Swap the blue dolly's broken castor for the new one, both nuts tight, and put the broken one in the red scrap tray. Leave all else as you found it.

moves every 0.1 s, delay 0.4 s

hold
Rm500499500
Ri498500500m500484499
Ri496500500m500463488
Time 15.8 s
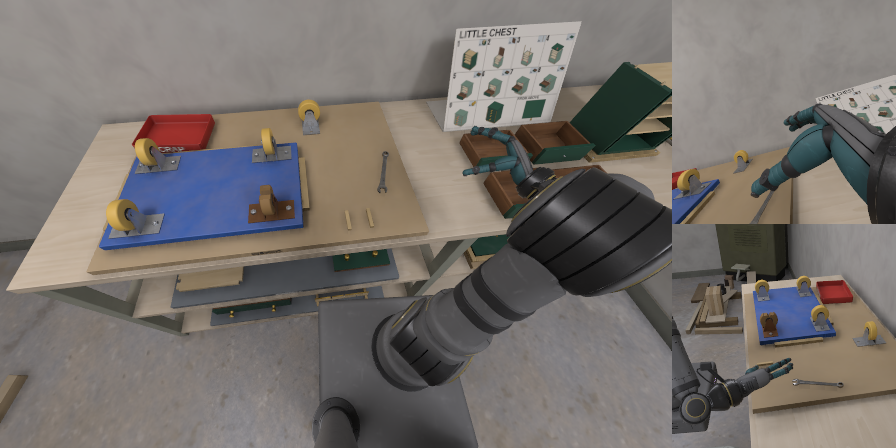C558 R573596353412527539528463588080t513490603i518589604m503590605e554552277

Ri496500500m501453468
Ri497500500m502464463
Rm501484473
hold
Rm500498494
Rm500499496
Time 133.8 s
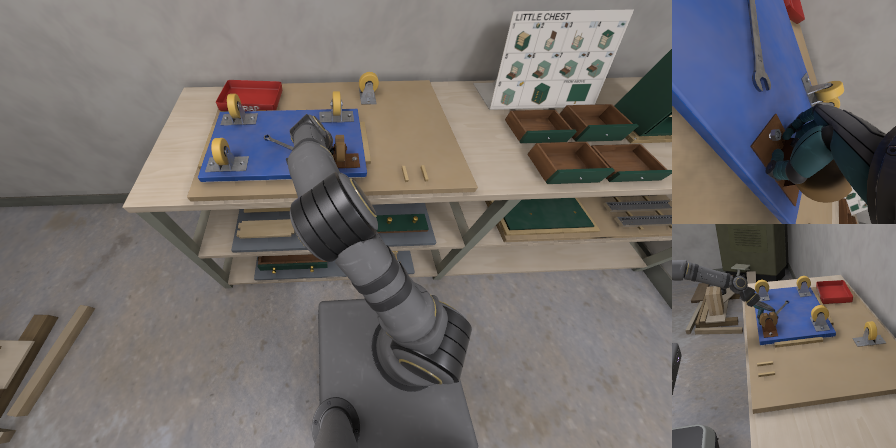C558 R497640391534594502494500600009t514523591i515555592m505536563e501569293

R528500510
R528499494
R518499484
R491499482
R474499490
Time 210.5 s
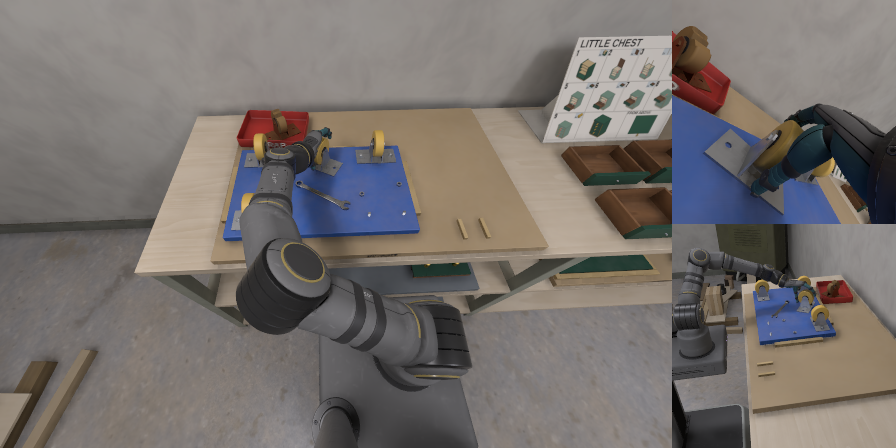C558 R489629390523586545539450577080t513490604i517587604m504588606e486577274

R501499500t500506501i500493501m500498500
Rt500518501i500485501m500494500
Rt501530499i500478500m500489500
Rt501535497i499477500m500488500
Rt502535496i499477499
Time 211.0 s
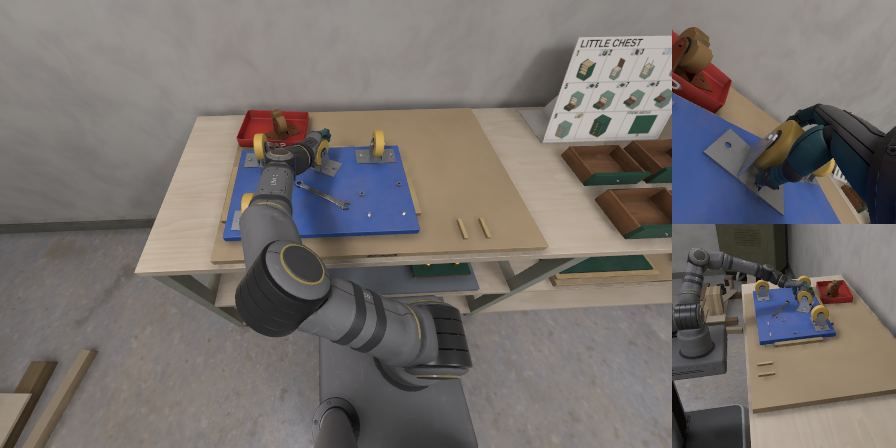C558 R489629389522586545538450578071t513498604i517582605m504582605e486577273

hold
hold
hold
hold
hold
hold
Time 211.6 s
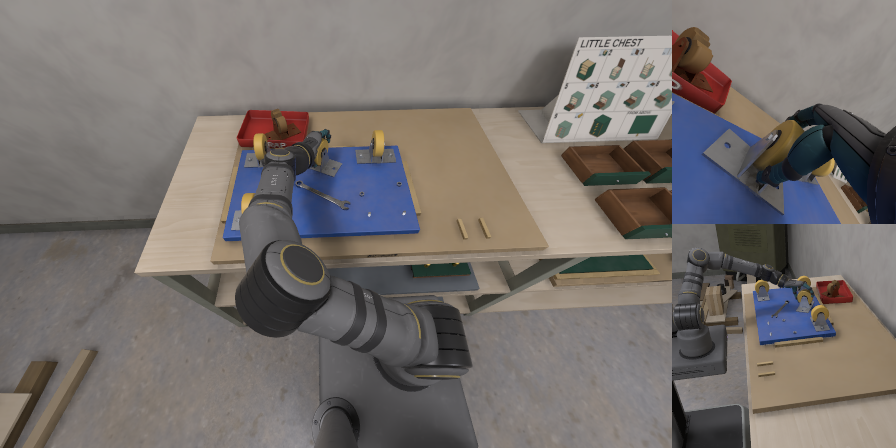C558 R489629389522586545538450578065t513501605i518579605m502579605e486577273

R501498500
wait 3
R501495500
R501488500
R501471500
R501454500
R503440501499499501500
R509436503498497501500
R527446509496492501500
R546462515495487502500i498476499m502490499
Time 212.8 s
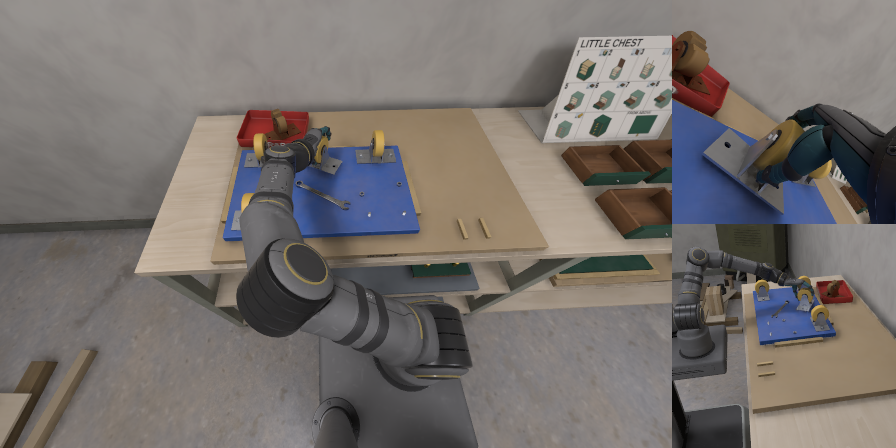C558 R489627389522586545538450578065t513501605i518579605m502579605e488575273

R561480520493483502500
R565491522492481503500
R564496522491481502500
R561495520492481502500
R559493519493482502500e545495520
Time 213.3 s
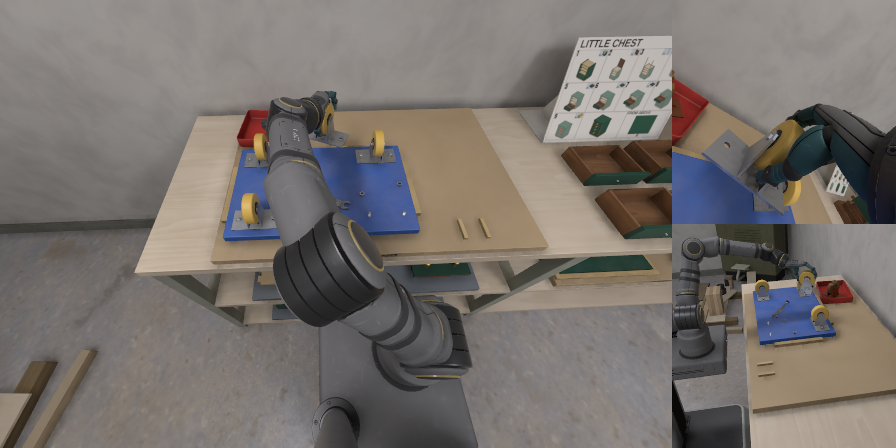C558 R496602391518589543532453582065t513501605i518579605m503579605e502561274

R556493518494483502500e534500521
R546495516495485501500
R535496513496488501500
R521497508
hold
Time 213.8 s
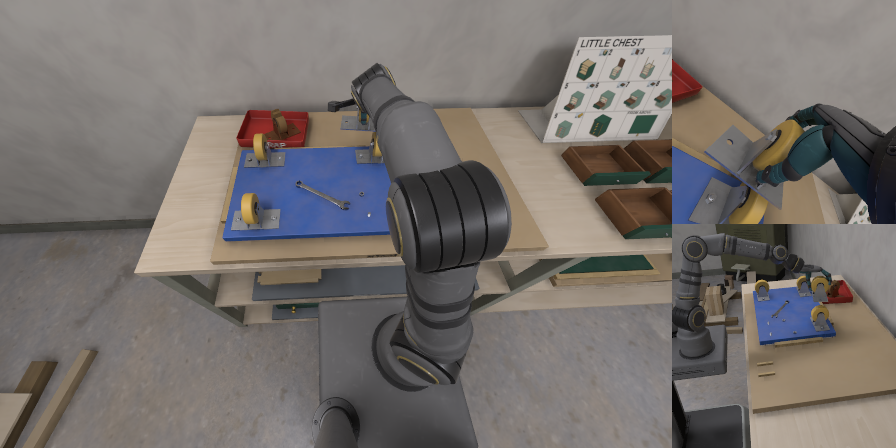C558 R522600400505594534509466593065t513501605i518579605m503579605e527552282

R503499501500499500500
hold
hold
B499500500
B493501500
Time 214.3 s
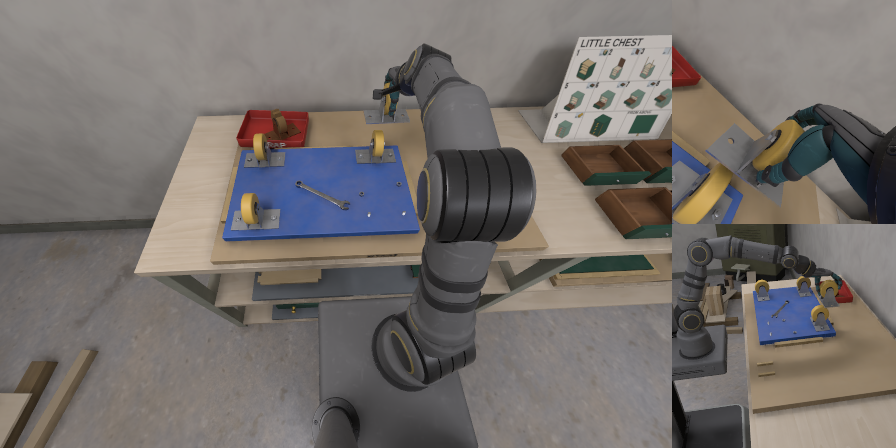C558 R536599405498596529495471596065t513501605i518579605m503579605e534554289

B481502500
B466503500
B453504500
B444505500
B438506500
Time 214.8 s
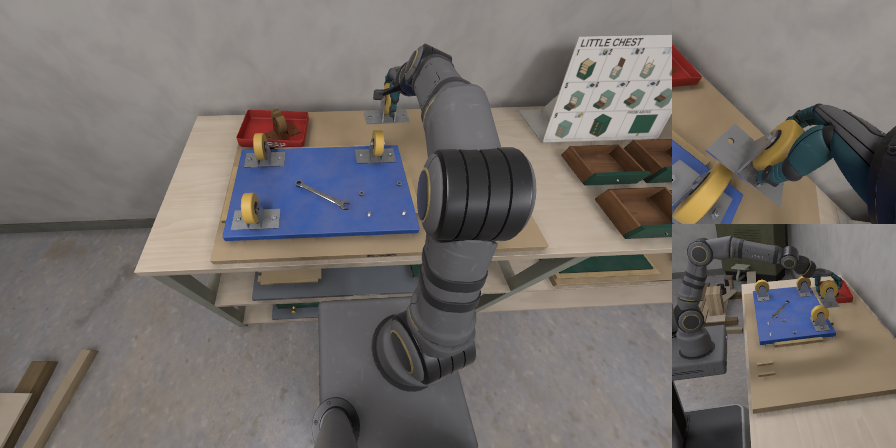C558 R536600405499596529495471596065t513501605i518579605m503579605e534554288

B436506500
B437505500
Ri497476498m503490499 B443505500
B452504500
B463504500
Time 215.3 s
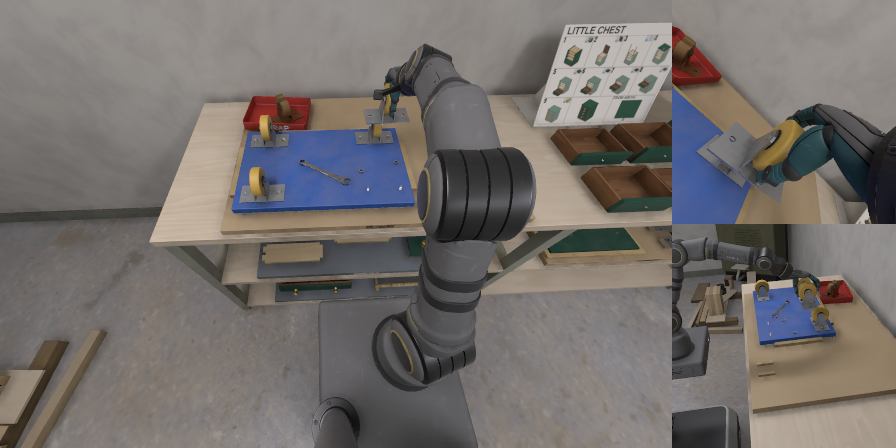C558 R536599405499596529495471596065t513501605i518579605m503579605e534554288

B477502500
hold
hold
hold
hold
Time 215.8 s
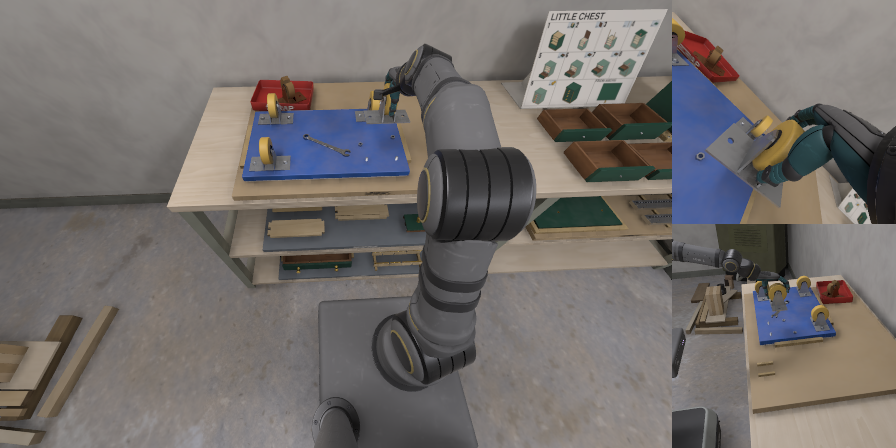C558 R536599405499596529495471595065t513501605i517579605m503579605e534554289

hold
hold
R501506500
R500514500
R500526500
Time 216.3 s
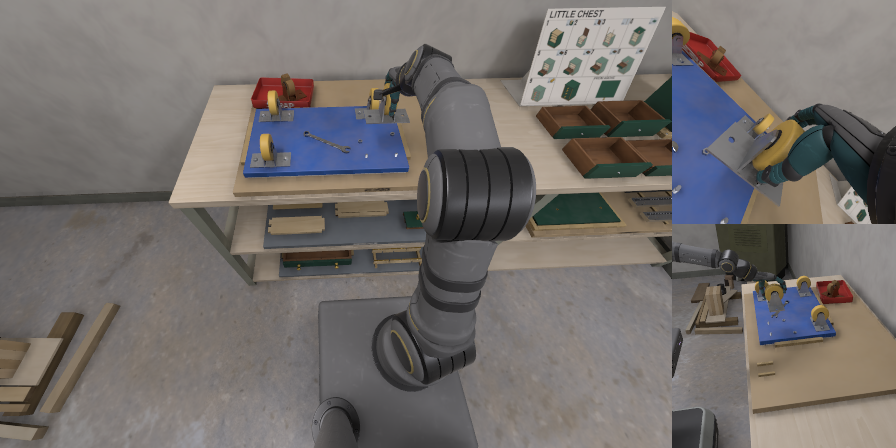C558 R536599405499596529495471595065t513501605i517579605m503579605e534554289

R500534500
R500540499
R501540499
R501535499
R501527500
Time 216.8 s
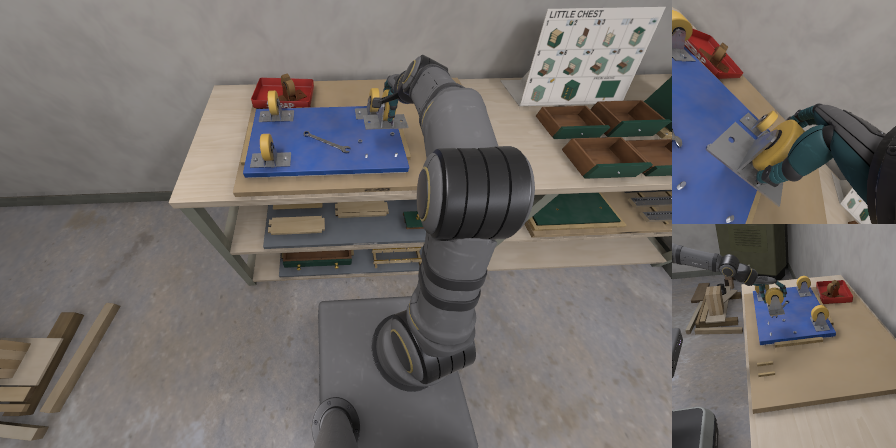C558 R536604405499596529495471595065t513501605i517579605m503579605e534554289

R501515500
R500506500
hold
hold
hold
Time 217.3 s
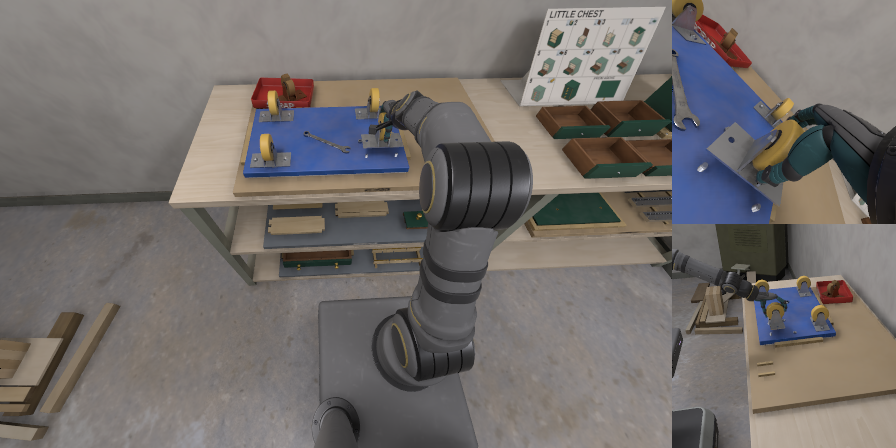C558 R536620405499596529495471596065t513501605i517579605m503579605e536555293

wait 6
R500499499
hold
hold
hold
R501500496
R501502490
R502503483500501500500
R502504479500502499500
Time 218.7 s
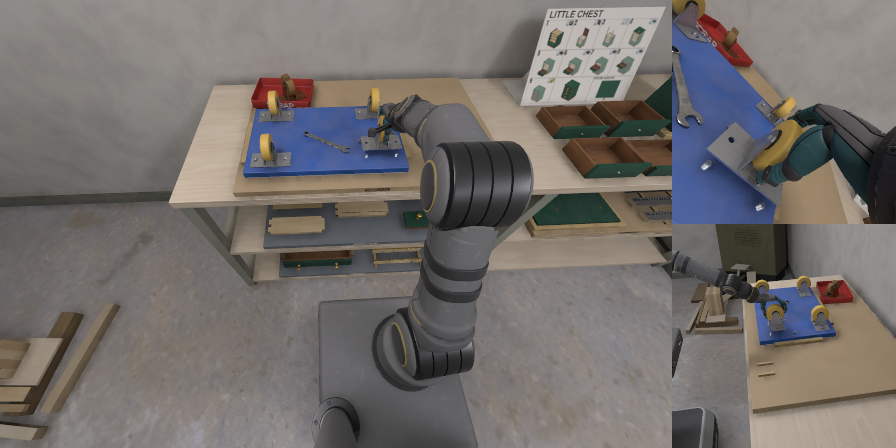C558 R536622405499596529495471595065t513501605i517579605m503579605e536556293

R502507482499502499500
R501509488
R501509495
R501506498
hold
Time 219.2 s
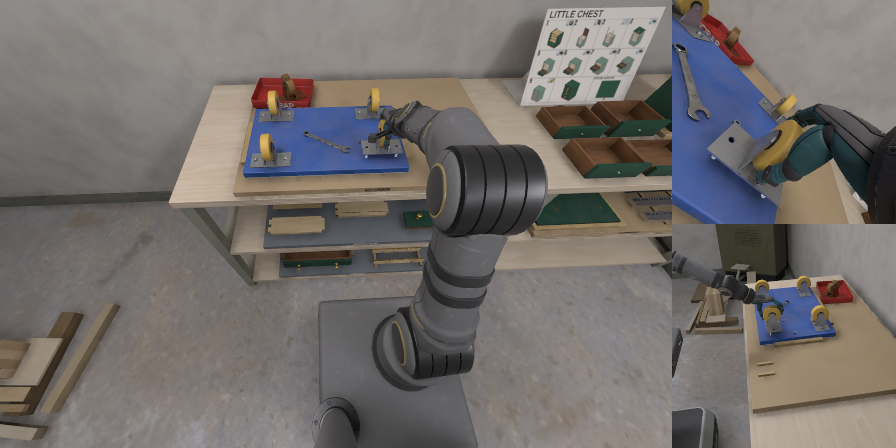C558 R536623400499596529496471596065t513501605i517579605m503579605e537554290

hold
hold
hold
R501499500
R501496501
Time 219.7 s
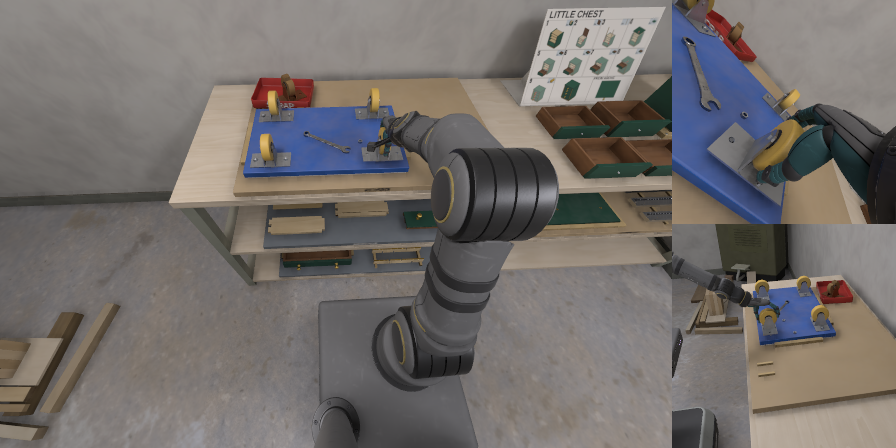C558 R536626397500596529497471596065t513501605i517579605m503579605e538553289

R500493504
R499489508
R500490514
R500491518
R500494518
R499495514
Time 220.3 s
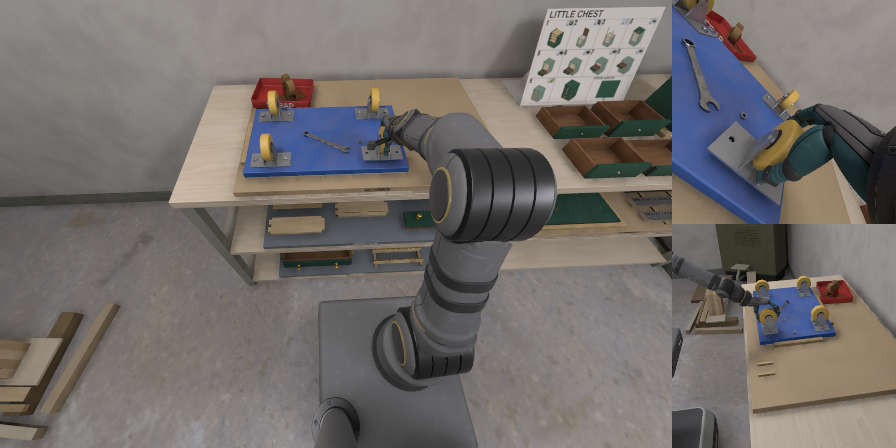C558 R536625397500596528497472596065t513501605i517579605m503579605e537553288

R500496508
R500498504
hold
hold
hold
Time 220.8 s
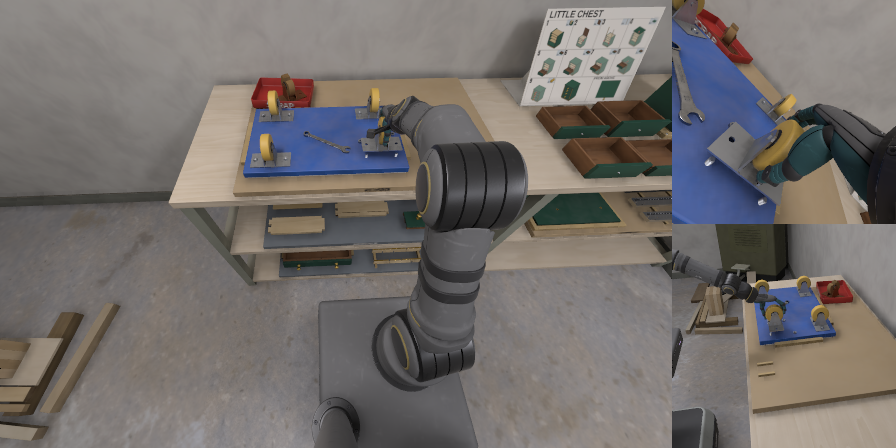C558 R536622404500596528497472596065t513501605i517579605m503579605e535555293

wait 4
R501499495
R501500490
R502501483499501500500
R502503480
R502506483
R501508488499500500500
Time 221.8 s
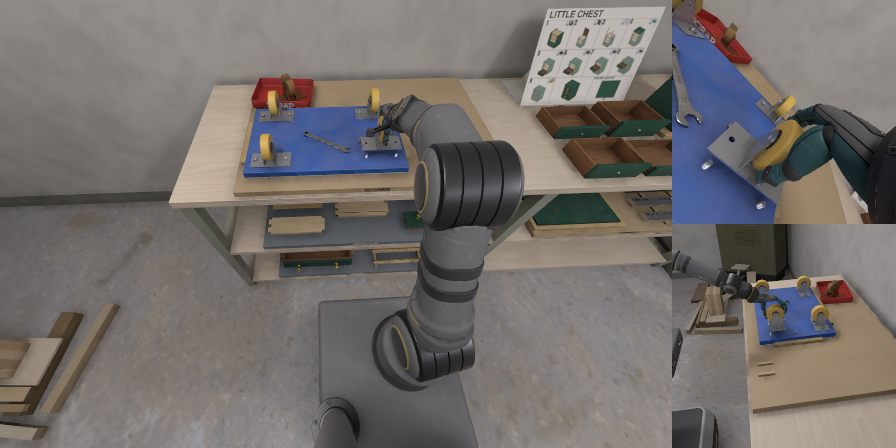C558 R536622404500596528497472596065t513501605i517579605m503579605e535556293

R501508495
R500506498
R501503500
R501501500
hold
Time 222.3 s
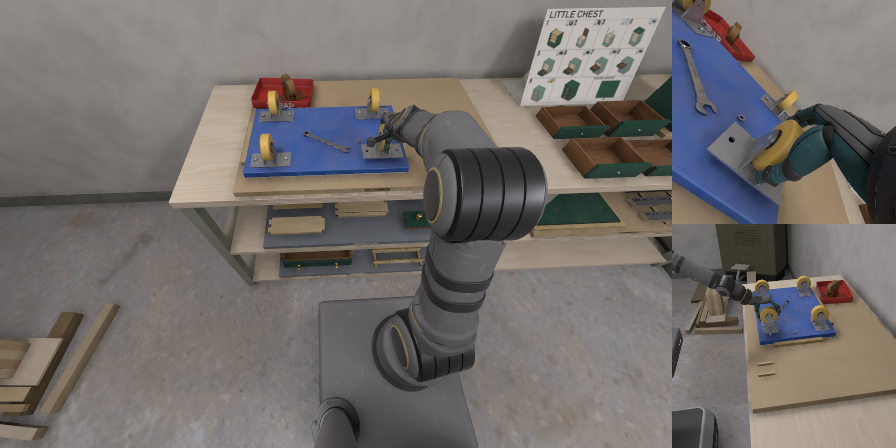C558 R537624398500596528498472596065t513501605i517579605m503579605e536553289

hold
R501502500
R501505500
R501507500
R501508500
hold
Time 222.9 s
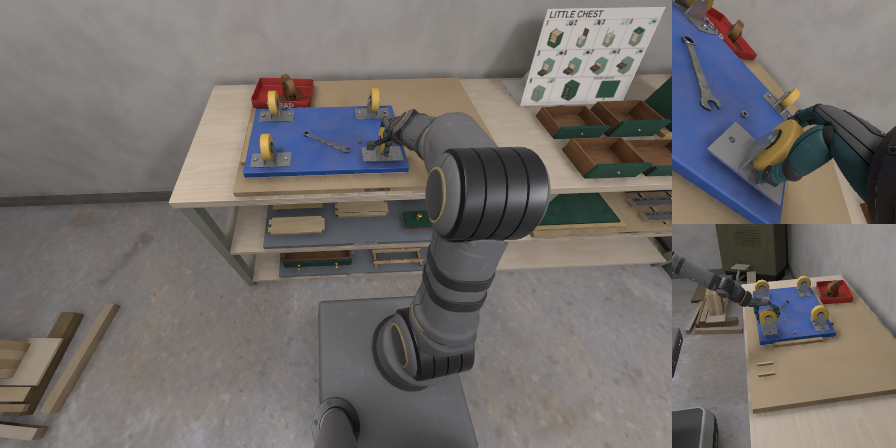C558 R536626397500596527497473596065t513501605i517579605m503579605e537554289

R500507501
Rt501532496i498475499m503489500
hold
hold
R500504501
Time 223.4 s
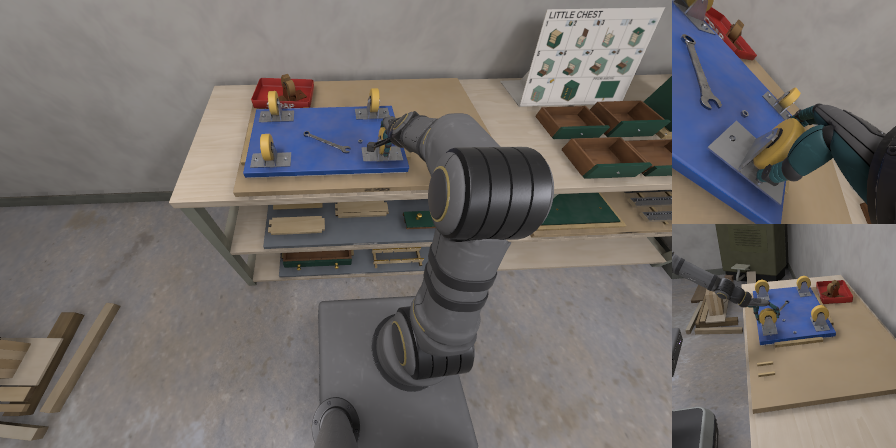C558 R537626397501596528497472596065t514502605i517580605m504580605e537554289

R500502501
R500497501
R500493502
R500490505
R500487509
R500489514
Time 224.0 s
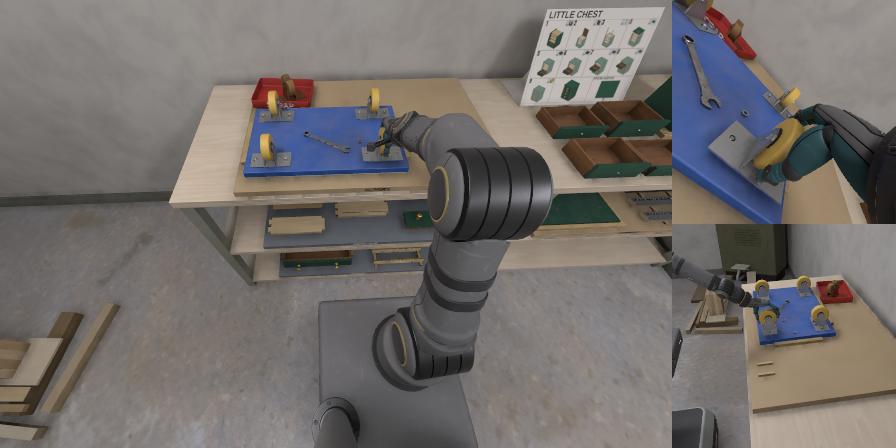C558 R537626397500596528498472596065t514502605i517580605m504580605e537554289

R499492518
R499494517
R499495514
R500496508
hold
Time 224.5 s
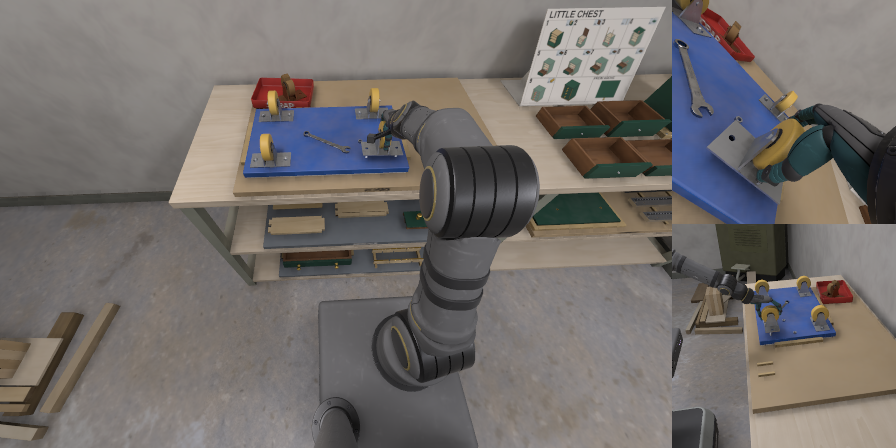C558 R536623400500596527497473596065t514502605i517580605m504580605e535554290

hold
hold
hold
hold
hold
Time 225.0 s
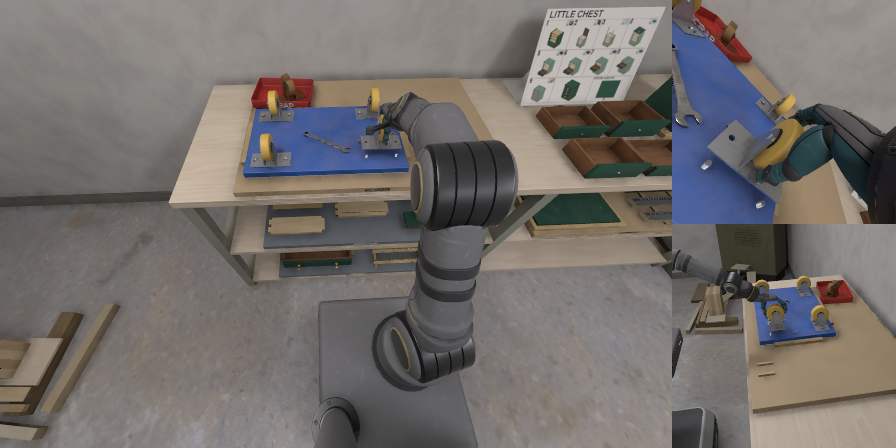C558 R536622405500596527497473596065t514502605i517580605m504580605e534556294

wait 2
R501500496
R502502491499500499500
R502503484
R503505479498501499500
R502507482
R502509488
R501509495
R501507498t500532496i499475499m501489499
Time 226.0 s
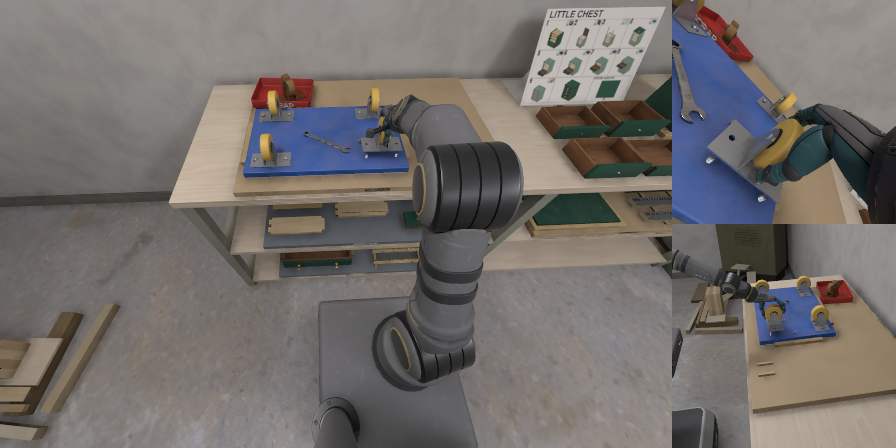C558 R536622402501596526497474596065t514502605i517580605m504580605e534555292

R501504499
hold
hold
hold
R501498501
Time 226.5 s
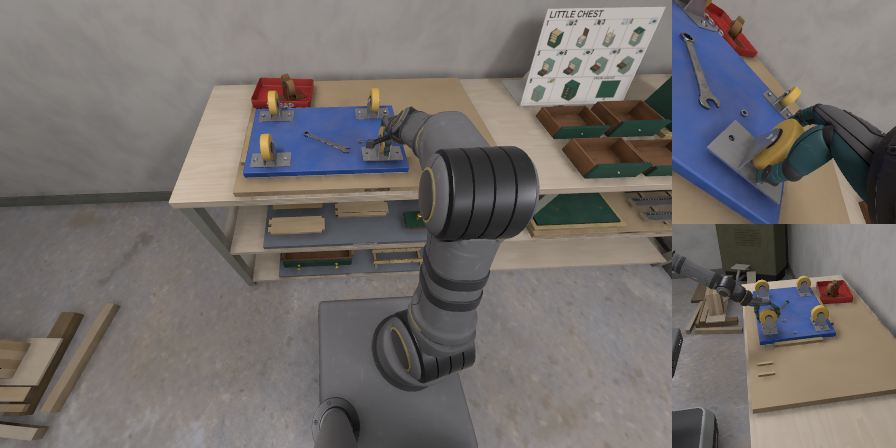C558 R537626397502597525498475597065t514502605i517580605m504579605e535554289

R501496501
R500492504
R500489507
R499489513
R499491518
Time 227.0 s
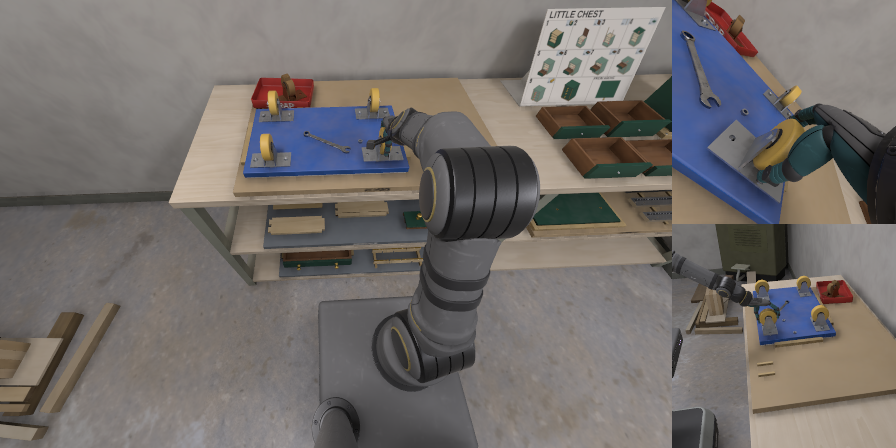C558 R537626397502597525498475597065t513501605i518579605m504579605e535554289

R499494518e491507514
R500496515
R500497509
Rt503532496
hold
